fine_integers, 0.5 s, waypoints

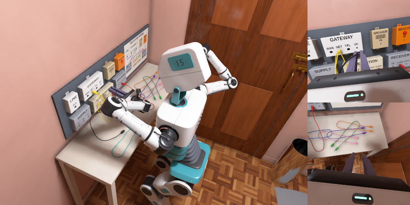R 201 -530 230, 48 -13 -87, -26 -96 0, 31. L 524 -17 254, 99 -9 7, -9 -100 0, 12. Base. Camera -147 877 1117, 29 -70 -66, -90 -43 6
20075,-53026,23049,29441,-3938,7899,3081,52381,-1661,25363,21037,-909,22465,1184,0,0,0

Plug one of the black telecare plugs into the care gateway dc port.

20095,-53025,23038,29455,-3931,7904,3081,55523,-1580,25261,17958,52,25881,0,1,-1,-1
